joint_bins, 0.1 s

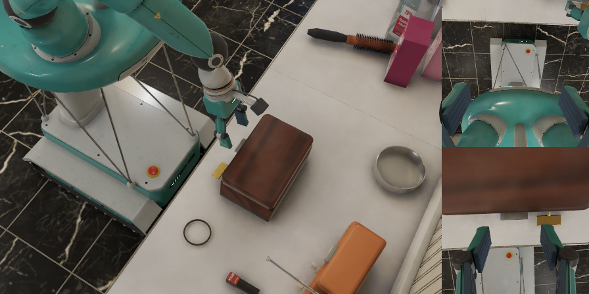R joints -9 37 112 -56 27 57, 529 -145 122, 29 0 -96, -1 -100 0, 58. L joints -35 25 79 -16 88 37, 438 35 401, 0 0 -100, 0 -100 0, 96. Torso joints 507. Camera 795 -694 1091, -24 44 -86, 86 52 3

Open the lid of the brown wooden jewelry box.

129 132 127 121 126 134 133 128 128 128 128 128 128 255 128
